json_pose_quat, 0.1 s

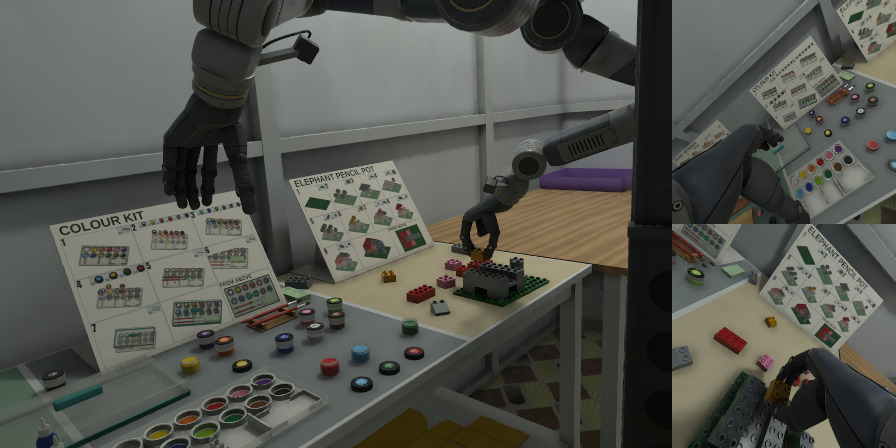R 239 -255 93, 0 0 -100, 95 -31 0, 26, tips 15 27 124, 24 68 125, 7 68 125, -10 43 56, -22 42 51. L 362 400 330, 0 0 -100, -95 30 0, 96, tips 15 12 123, 21 -106 124, 4 -106 125, -13 -107 122, -28 -104 102. Base. Camera -95 856 422, 53 -82 -21, -85 -52 -9
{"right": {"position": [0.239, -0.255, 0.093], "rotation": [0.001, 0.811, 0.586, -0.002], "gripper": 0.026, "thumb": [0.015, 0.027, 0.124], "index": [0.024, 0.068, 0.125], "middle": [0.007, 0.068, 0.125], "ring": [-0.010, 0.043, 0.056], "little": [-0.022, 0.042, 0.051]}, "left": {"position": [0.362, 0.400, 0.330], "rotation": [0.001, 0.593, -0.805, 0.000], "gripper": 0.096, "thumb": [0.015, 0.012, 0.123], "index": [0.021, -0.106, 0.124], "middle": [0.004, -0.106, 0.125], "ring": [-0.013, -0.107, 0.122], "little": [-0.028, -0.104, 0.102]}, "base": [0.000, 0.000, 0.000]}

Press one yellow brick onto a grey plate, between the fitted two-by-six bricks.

{"right": {"position": [0.239, -0.255, 0.080], "rotation": [0.000, 0.810, 0.587, 0.000], "gripper": 0.011, "thumb": [0.018, 0.054, 0.115], "index": [0.022, 0.054, 0.121], "middle": [0.006, 0.056, 0.120]}, "left": {"position": [0.363, 0.400, 0.330]}}
